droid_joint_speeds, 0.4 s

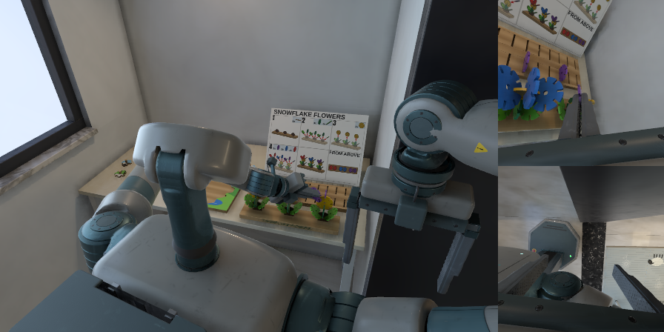R joints 6 122 59 140 -21 95 -109, 185 -278 421, 0 0 -100, 0 -100 0, 128. L joints 84 31 -96 121 -154 61 134, 667 -19 145, 71 -44 -55, 10 -70 70, 3. Torso joints 612. Base. Camera -216 -247 845, 74 40 -54, 44 -89 -5

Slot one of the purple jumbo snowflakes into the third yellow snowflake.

[0.00, 0.00, 0.00, -0.01, 0.00, 0.01, 0.00, 0.00, 0.20, 0.07, -0.11, -0.21, 0.62, -0.52, -0.39, 1.00, -0.002, 0.000, 0.000, 0.000]
